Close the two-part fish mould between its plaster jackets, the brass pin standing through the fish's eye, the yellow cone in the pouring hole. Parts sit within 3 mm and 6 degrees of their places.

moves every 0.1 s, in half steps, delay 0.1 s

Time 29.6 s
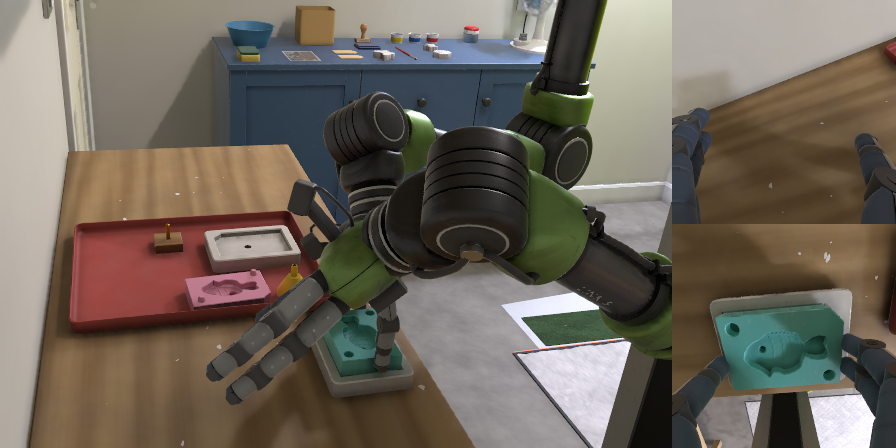C526 R515623433498600500473500596097t500443646i512557647m488557647e580585500 L487591380426567491511525596126t500575645i512426647m488426647e601585392

R502504501
hold
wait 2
R502500501t500506501i500495501m500496501
Rt500501500i500500501m500500501
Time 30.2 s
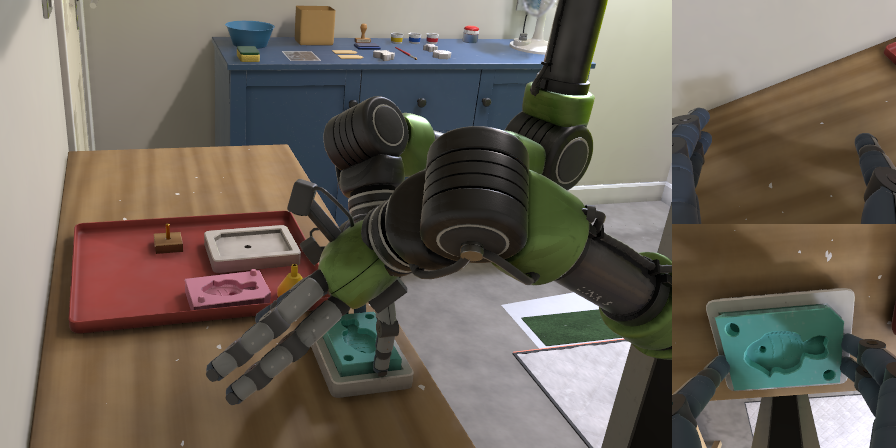C526 R515624434498600500473500596098t500443646i512557647m488557647e580585500 L487591380426567491511525596126t500575645i512426647m488426647e601585392

Rt500498500i500501500m500501500
Rt500497500i500502500m500502500
Rt500496500i500503500m500503500
Rt500494500i500506500m500506500
Ri500504500m500504500
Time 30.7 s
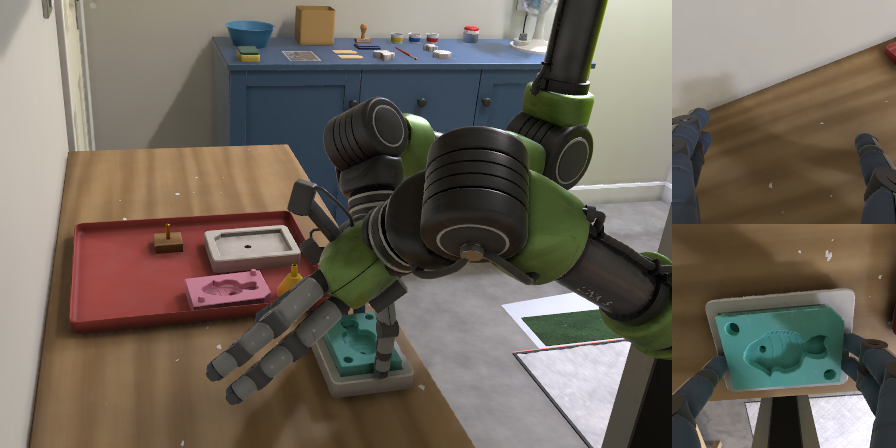C526 R515624434498600500473500596105t500439646i512561647m488561647e580585500 L487591380426567491511525596126t500575645i512426647m488426647e601585392

R502498501
hold
hold
R502496501
R502492501
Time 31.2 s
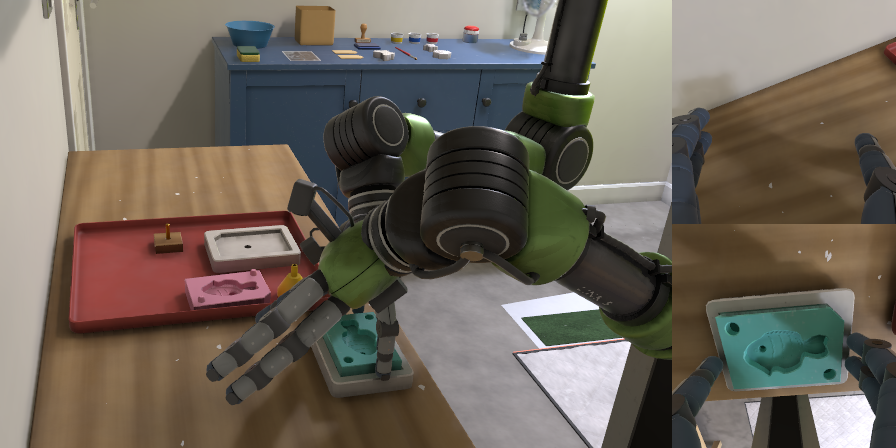C526 R515623434498600500473500596113t500434645i512564647m488564647e580585500 L487591380426567491511525596126t500575645i512426647m488426647e601585392

R502482501
R502470501
R503464500
R503466500
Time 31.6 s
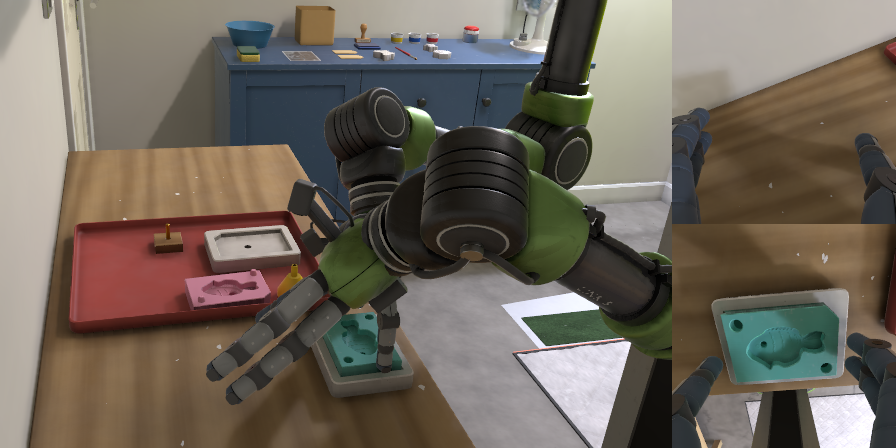C526 R515619434498600500473500596113t500434645i512564647m488564647e580585499 L487591380426567491511525596126t500575645i512426647m488426647e601585392

R502474501
hold
hold
hold
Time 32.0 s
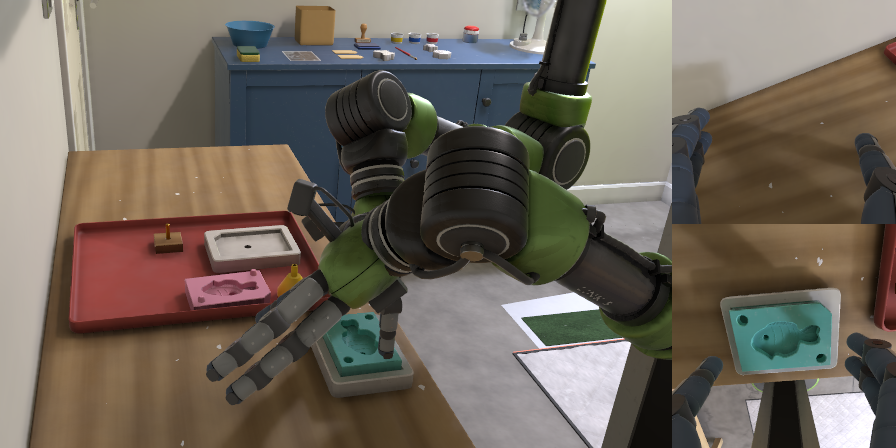C526 R515616434498600500473500596113t500434645i512564647m488564647e579585499 L487591380426567491511525596126t500575645i512426647m488426647e601585392

hold
hold
hold
R501500498
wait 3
R495498506500502500500t500504500i500497500m500497500
R489496512t500512500i500489500m500489500
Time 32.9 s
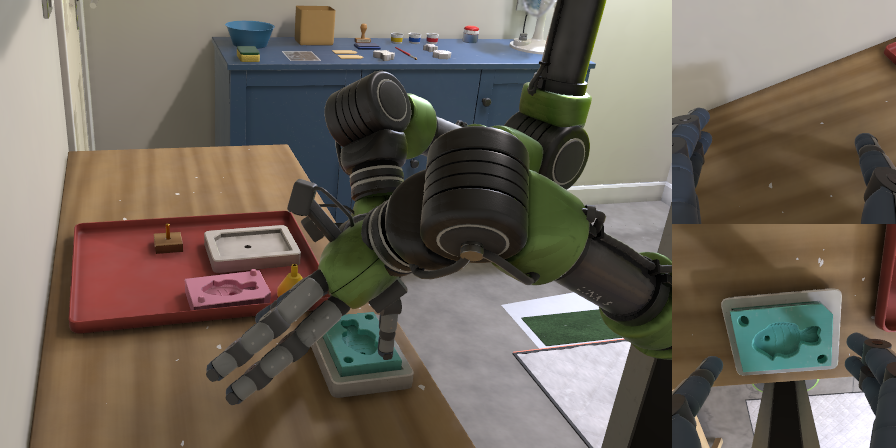C526 R515616433498600500473500596113t500434645i512564647m488564647e579585499 L487591380426567491511525596126t500575645i512426647m488426647e601585392

R478494523503506500500t500512500
R469494532503508500500t500512500i500489500m500489500
R455492544504510498500t500512500i500489500m500489500
R446490552504512498500t500512500i500489500m500489500
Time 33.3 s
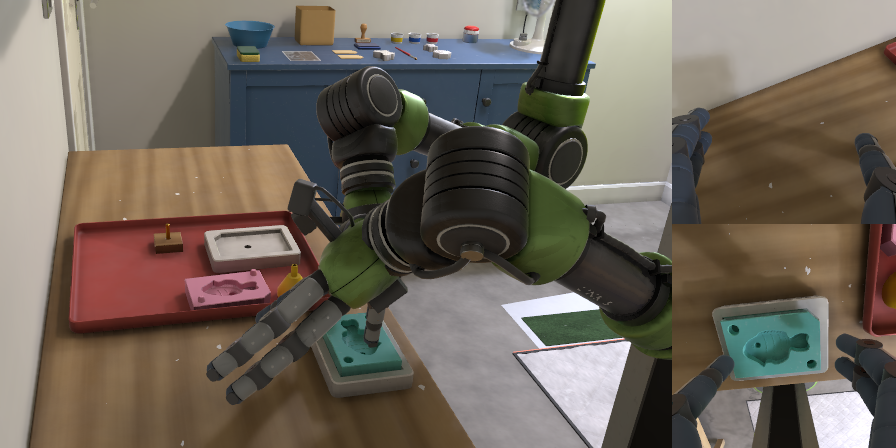C526 R511615437499600501476499597087t500448646i512552647m488552647e577585498 L487591380426567491511525596126t500575645i512426647m488426647e601585392

R437488558504514498500t500512500i500489500m500489500
R434488561504514498500t500512500i500489500m500489500
R432488564505514496500t500512500i500489500m500488500
R430486563507516498500t500512500i500488500m500488500
